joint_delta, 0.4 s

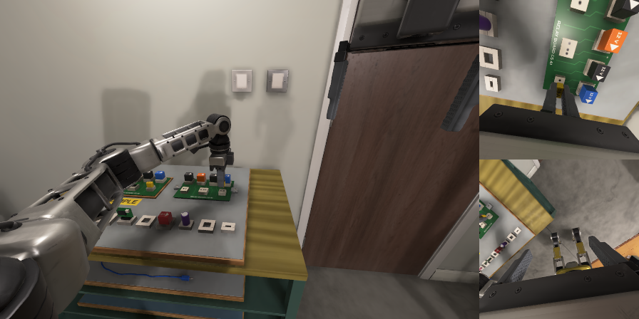R joints 150 -4 -125 56 -22 101 -133, 403 15 368, 0 0 -100, 0 -100 0, 110. L joints 81 55 -69 75 82 -102 -44, 507 386 81, 0 0 -100, 88 47 0, 11. Torso joints 278. Base. Camera 117 51 404, 76 50 -42, 55 -83 0

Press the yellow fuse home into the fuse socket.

L485502499503496515501489
